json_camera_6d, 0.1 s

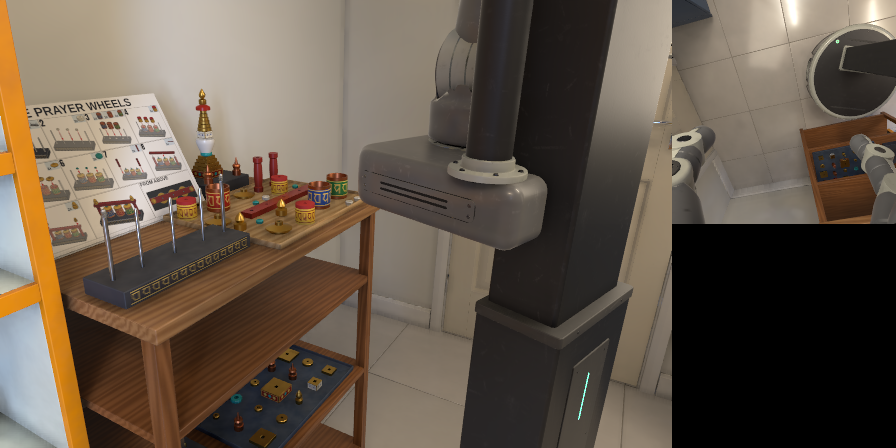R 587 -200 1037, -2 94 34, -72 23 -66, 141, tips 0 -84 177, 30 124 157, 0 81 179, -30 124 157. Base. Camera 396, 2 -94 -34
{"arm": {"position": [0.587, -0.200, 1.037], "rotation": [0.696, 0.254, -0.671, -0.718, 0.226, -0.658], "gripper": 0.141, "thumb": [0.000, -0.084, 0.177], "index": [0.030, 0.124, 0.157], "middle": [0.000, 0.081, 0.179], "ring": [-0.030, 0.124, 0.157]}, "base": [0.000, 0.000, 0.000]}

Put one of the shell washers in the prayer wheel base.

{"arm": {"position": [0.547, -0.200, 1.050], "rotation": [0.791, 0.220, -0.570, -0.611, 0.260, -0.748], "gripper": 0.126, "thumb": [0.000, -0.076, 0.176], "index": [0.030, 0.124, 0.157], "middle": [0.000, 0.071, 0.178], "ring": [-0.030, 0.124, 0.157]}, "base": [0.000, 0.000, 0.000]}
